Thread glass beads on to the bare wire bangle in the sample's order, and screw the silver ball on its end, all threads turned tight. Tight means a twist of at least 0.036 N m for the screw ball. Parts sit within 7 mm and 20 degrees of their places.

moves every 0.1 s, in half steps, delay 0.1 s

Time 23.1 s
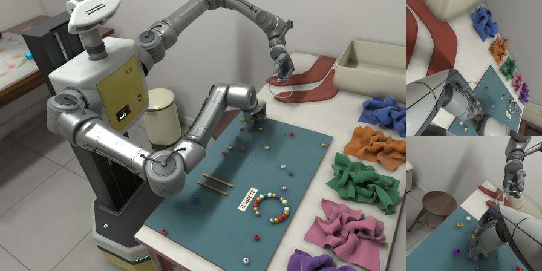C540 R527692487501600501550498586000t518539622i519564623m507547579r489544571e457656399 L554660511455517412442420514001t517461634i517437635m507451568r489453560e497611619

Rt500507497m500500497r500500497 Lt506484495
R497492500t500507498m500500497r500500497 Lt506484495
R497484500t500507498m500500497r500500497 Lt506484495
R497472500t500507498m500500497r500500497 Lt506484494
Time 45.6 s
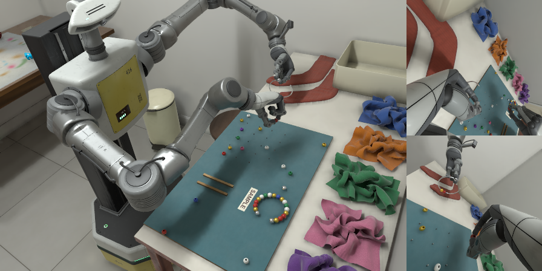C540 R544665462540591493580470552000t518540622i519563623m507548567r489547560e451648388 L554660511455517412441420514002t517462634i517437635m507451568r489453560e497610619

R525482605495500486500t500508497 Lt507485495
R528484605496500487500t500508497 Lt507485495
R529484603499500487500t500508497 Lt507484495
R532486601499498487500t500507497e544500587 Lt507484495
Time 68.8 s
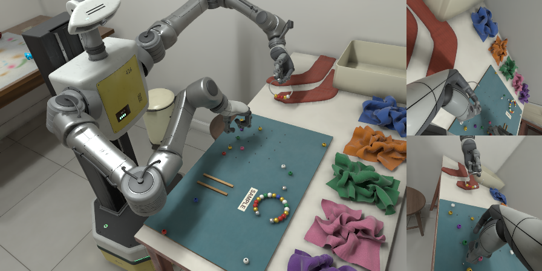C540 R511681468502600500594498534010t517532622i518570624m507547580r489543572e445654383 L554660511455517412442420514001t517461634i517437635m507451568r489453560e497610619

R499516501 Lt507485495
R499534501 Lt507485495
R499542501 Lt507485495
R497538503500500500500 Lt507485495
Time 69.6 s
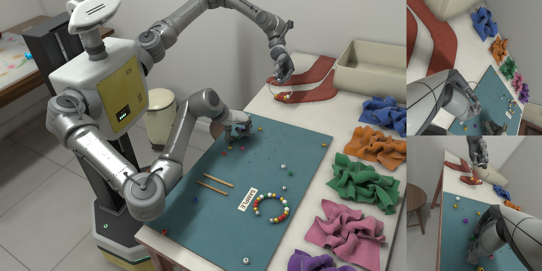C540 R511692469502600500594498534010t517532622i518570624m507547580r489543572e444661384 L554660511455517412441420514001t517461634i517437635m507451568r489453560e497610619

Lt507485495
Lt507485495
Rt500502500i500499500 Lt507485495
Rt501505500i501495500 Lt507485495
Lt507485495
Rt501505500 Lt507485495
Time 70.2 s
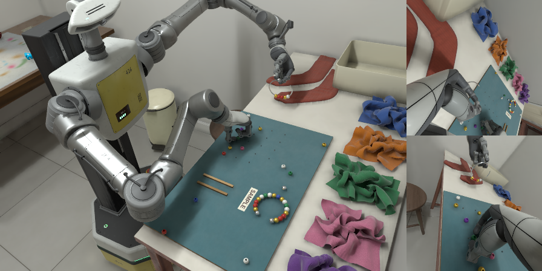C540 R512692469502600500594498534004t517536622i519566624m507547580r489543572e444661384 L554661511455517412442420514001t517461634i517437635m507451568r489453560e497610619

Rt501505500i500495500 Lt507485495
Rt501505500i500495500 Lt507485495
Rt500501500i500499500 Lt507485495
Rt500503498i500497498m500500499r500500499 Lt507485495
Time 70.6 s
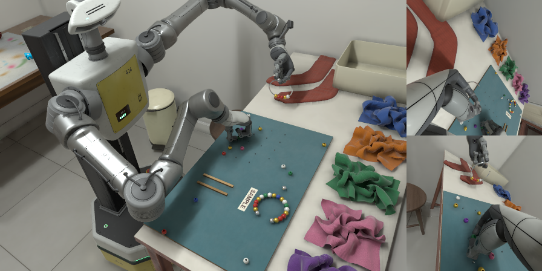C540 R512692469502600500594498534001t518539623i518565624m507547580r489543572e444661384 L554660511455517412441420514001t517461634i517437635m507451568r489453560e497610619

Rt500506497i501494497m500500497r500500497 Lt507485495
Rt500508497i501492496m500500496 Lt507485495
Rt500507498i501493497r500500497 Lt507485495
R497492500t500507498m500500497r500500497 Lt507485495
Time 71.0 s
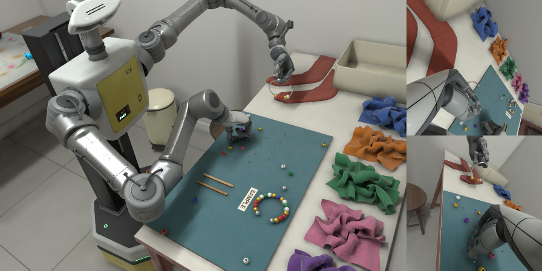C540 R512692469502600500594498534000t518540622i519564623m507547576r489543568e443662384 L554660511455517412442420514001t517461634i517437635m507451568r489453560e497610619

R497484500t500507498m500500497r500500497 Lt507485495
R497472500t500507497i501493497m500500497r500500497 Lt507485495
R501458501t500507497m500500497r500501497 Lt507485495
R515442511497498494500 Lt507485495
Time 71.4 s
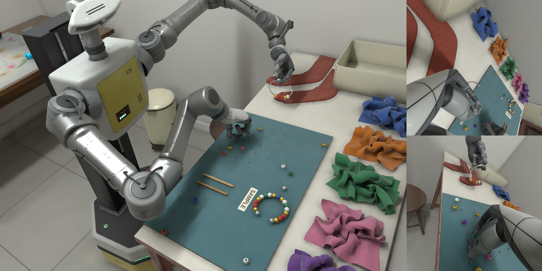C540 R512687469502600500594498534000t518541622i519564623m507547573r489544564e445658384 L554660511455517412442420514001t517461634i517437635m507451568r489453560e497610619

R533432521496494487500t500507498m500500497r500501497 Lt507485495
R554438535495492480500 Lt507485495
R570446547494490473500t500507498m500500497r500501498 Lt507485495
R580454552492490467500t500507497m500501498 Lt507485495
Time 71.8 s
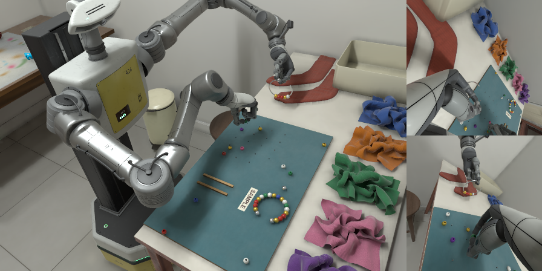C540 R523675476515599497591488539000t518541622i519564623m507547569r489545562e452651391 L554660511455517412441420514001t517461634i517437635m507451568r489453560e497610619

R581456553490488466500t500507497r500501499e540488553 Lt507485495
R582458555493488466500t500507497m500501499r500501499e537486553 Lt507485495
R582458555493488466500t500507498 Lt507485495
R582462558493490469500t500507498 Lt507485495i503517494
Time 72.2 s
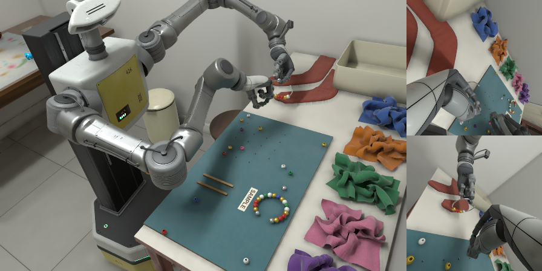C540 R542666487537593493583471548000t518541622i519564623m507549568r489546560e461648402 L554660511455517412441420514001t517461634i517437635m507451568r489453560e497610619

R579466563494490470500t500507498 Lt507485496
R568478566497492479500t500507497 Lt507485495
R555486564498496486500t500507497 Lt507485495
R537492553t500507497 Lt507485495
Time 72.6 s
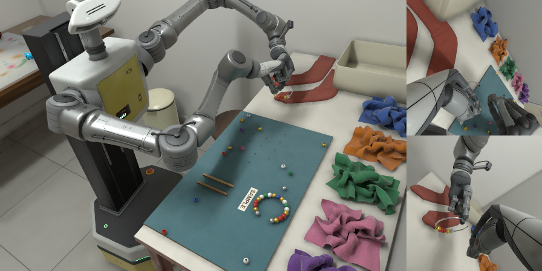C540 R558661500550586492575462553000t518541622i519564623m507549568r489546560e468646417 L554661511455517412442420514001t517461634i517437635m507451568r489453560e497610619

R524496541t499507498 Lt507485495
R510498520t499507498 Lt507485495
Rt499507498 Lt507485495
R497498500t499507497 Lt507485495
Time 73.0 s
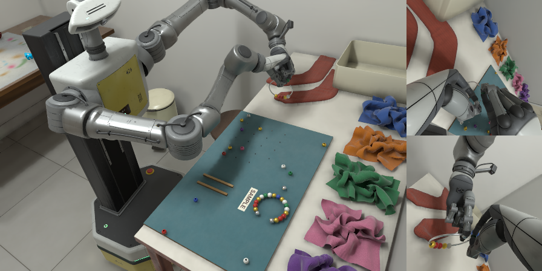C540 R561660505551586492575461553000t518541622i519564623m507549568r489546560e470646423 L554660511455517412441420514001t517461634i517437635m507451568r489453560e497610619

Rt499507497 Lt507485495
Rt499507497 Lt507485495
Rt499507498 Lt507485495
R499502499t499507498 Lt507485495
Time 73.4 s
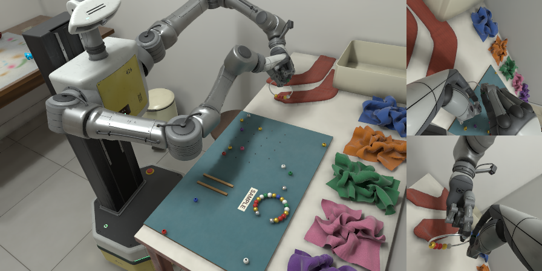C540 R561660506551586492575460553000t518541622i519564623m507549568r489546560e470646423 L554660511455517412442420514001t517461634i517437635m507451568r489453560e497610619

R503510497t499507498e499506501 Lt507485495
R504516496t499507497e500508503 Lt507485495
R504514496t499507497e500508503 Lt507485495
R504512499t499507497e499506501 Lt507485495
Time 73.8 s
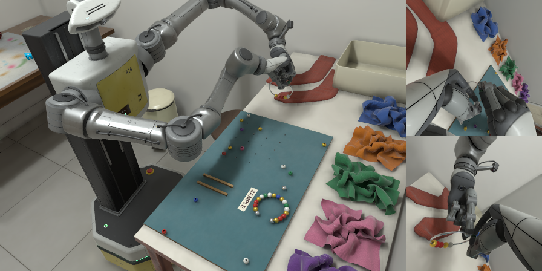C540 R562663505551586492575460553000t518541622i519564623m507549568r489546560e470648423 L554661511455517412442420514001t517461634i517437635m507451568r489453560e497610619

R504510499t499507497e500508506 Lt507485495
R501506499t499507498e501508507 Lt507485495
R500502497t499507498e500504503 Lt507485495
Rt499507498 Lt507485495
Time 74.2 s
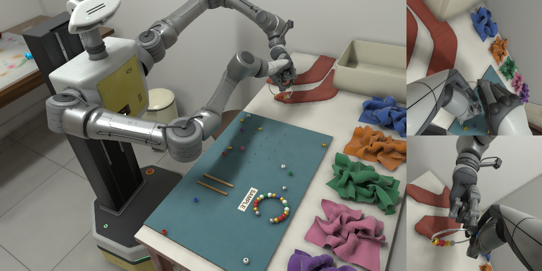C540 R563665505551586492575460553000t518541622i519564623m507549568r489546560e470649423 L554661511455517412442420514001t517461634i517437635m507451568r489453560e497610619

Rt499507497 Lt507485495
Rt499507497 Lt507485495
Rt500504499i501496499 Lt507485495
Rt500501500i500499500 Lt507485495
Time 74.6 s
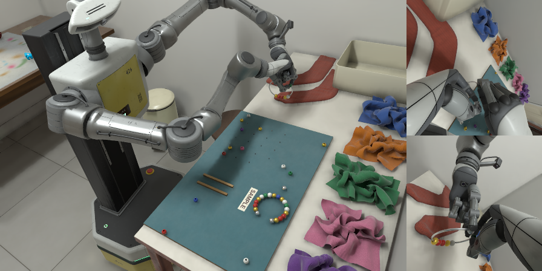C540 R564665505551586492575460553000t518541622i519564623m507549568r489546560e470649423 L554660511455517412442420514001t517461634i517437635m507451568r489453560e497610619

Rt500499500i500501500 Lt507485495
Lt507485495
Rt500499500i500501499 Lt507485495
Rt500499500 Lt507485495
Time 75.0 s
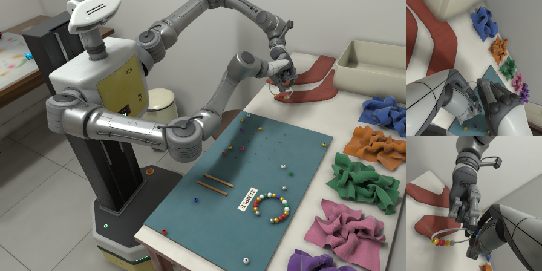C540 R564665505551586492575460553002t518539622i519566623m507549568r489546560e470649423 L554660511455517412442420514001t517461634i517437635m507451568r489453560e497610619

Rt499495500i499504500 Lt507485495
Rt499493500i499505500m500499505r500498505 Lt507485495
Rm500499506r500497507 Lt507485495
Ri500501500m500500506r500498508 Lt507485495
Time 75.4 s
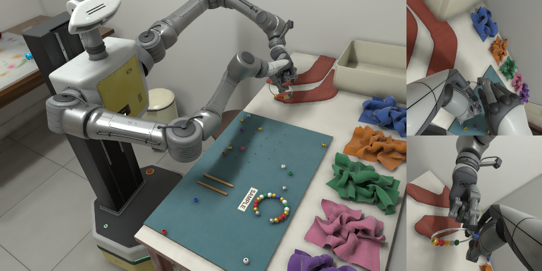C540 R564665505551586492575460553010t517533622i518571623m507548572r489544565e470649423 L554660511455517412442420514001t517461634i517437635m507451568r489453560e497610619

R494492500499500499500t500499500i500499501m500500507r500499506 Lt507485495
R487482501 Lt507485495
R478476490499500499500i500499500m500499505r500500502 Lt507485495
R466478469499500499500 Lt507485495
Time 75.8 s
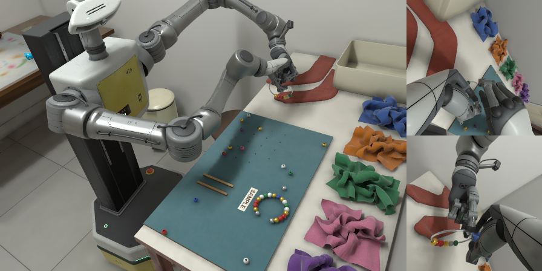C540 R562662504552585491574460554010t517532622i518570624m507547579r489543571e469647422 L554661511455517412442420514001t517461634i517437635m507451568r489453560e497610619

R457490447497496500500 Lt507485495
R451506437498488504500 Lt507485495
R450516445497480508500e470494428 Lt507485495
R459518470495472513500e477476445 Lt507485495
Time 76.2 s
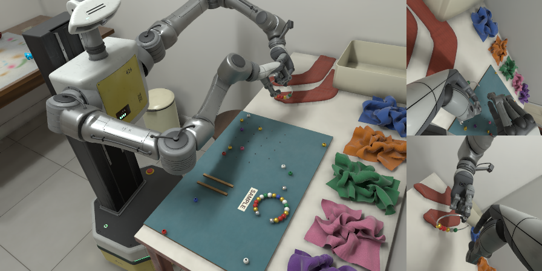C540 R552663493551586494571462560010t517532622i518570624m507547580r489543571e464648407 L554660511455517412442420514001t517461634i517437635m507451568r489453560e497610619

R466516493494468517500 Lt507485495
R470516503492466518500 Lt507485495
R470514506494466517500 Lt507485495
R471514504495468515500 Lt507485495
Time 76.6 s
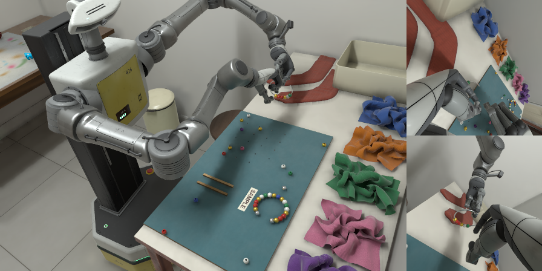C540 R546667494542591500558473577010t517532622i518570624m507547580r489543571e461640401 L554661511455517412442420514001t517461634i517437635m507451568r489453560e497610619

R471516504494468517500 Lt507485495
R471516504494468517500 Lt507485495
R471514507494468517500 Lt507485495
R473514506495466515500 Lt507485495
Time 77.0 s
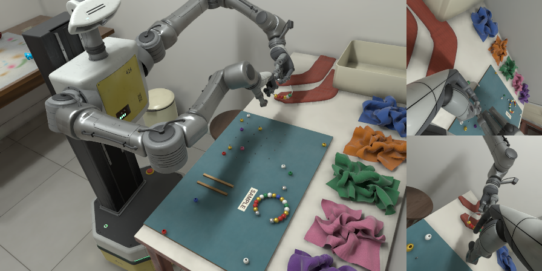C540 R540671495531595504541483590010t517532622i518570624m507547580r489543571e461632401 L554660511455517412442420514001t517461634i517437635m507451568r489453560e497610619

R473514506495466515500 Lt507485495
R471516507492468515500 Lt507485495
R470516508492468515500 Lt507485495
R471516507494468517500 Lt507485495
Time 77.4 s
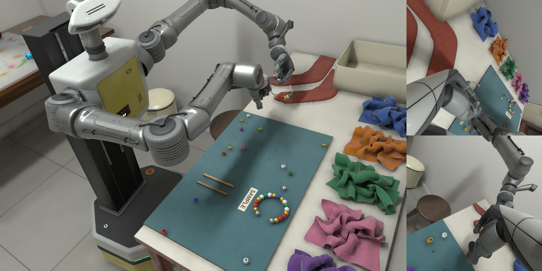C540 R534675497519598505520491598010t517532622i518570624m507547580r489543571e463630404 L554660511455517412442420514001t517461634i517437635m507451568r489453560e497610619

R471516507494466517500 Lt507485495
R471516507492466515500e518510538 Lt507485495
R473514509494468514500e519508539 Lt507485495
R476512506495472513500e517508536 Lt507485495
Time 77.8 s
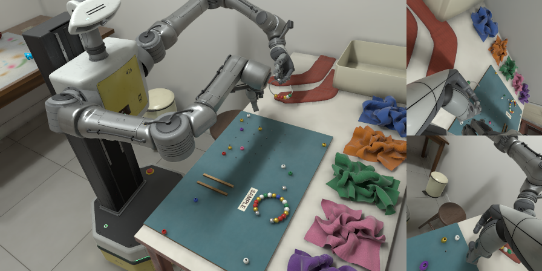C540 R528679498507600504496496600010t517532622i518569624m507547580r489543571e466633410 L554661511455517412442420514001t517461634i517437635m507451568r489453560e497610619

R478510506497478511500 Lt507485495
R484510503495482510500 Lt507485495
R489502502497488506500 Lt507485495
Lt507485495
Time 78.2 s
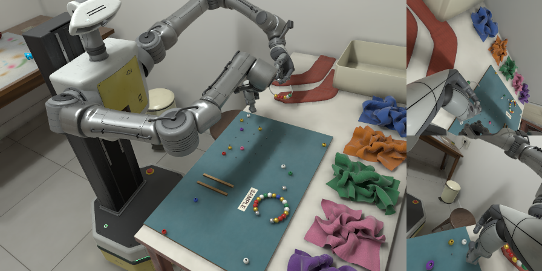C540 R525681499500600502483498599010t517532622i518570624m507547580r489543571e468634415 L554660511455517412441420514001t517461634i517437635m507451568r489453560e497611619

Lt507485495
Lt507485495
Lt507485495
R497508500 Lt507485495
R497526503 Lt507485495
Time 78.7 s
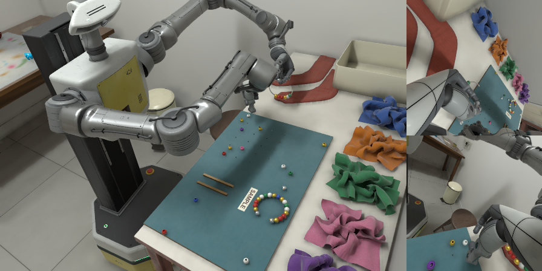C540 R525682499500600502483498598010t517532622i518570624m507547580r489543571e468634415 L554660511455517412442420514001t517461634i517437635m507451568r489453560e497611619

R497540503 Lt507485495
R496542501 Lt507485495
R497534500 Lt507485495
R497526500 Lt507485495
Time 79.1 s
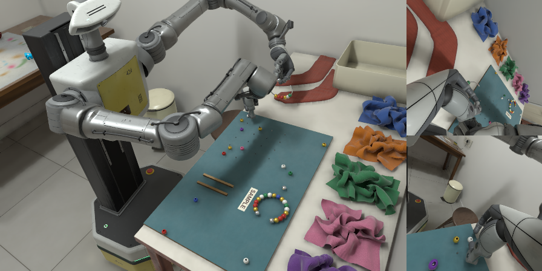C540 R525690500500600502483498598010t517532622i518570624m507547580r489543571e468640415 L554661511455517412442420514001t517461634i517437635m507451568r489453560e497611619

R497516500 Lt507485495
Lt507485495
R497500500 Lt507485495
Lt507485495
Lt507485495
Rt500503500i500497500 Lt507485495
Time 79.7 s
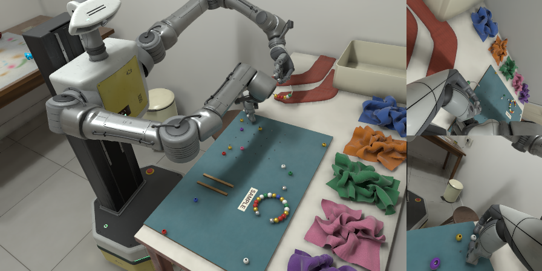C540 R525692500500600502483498598010t517532622i518569623m507547580r489543571e468641416 L554660511455517412441420514001t517461634i517437635m507451568r489453560e497611619

Rt501505500i501496500 Lt507485495
Ri501495500 Lt507485495
Rt501505500i501495500 Lt507485495
Rt501505500i500496500 Lt507485495
Rt501505500i500495500 Lt507485495
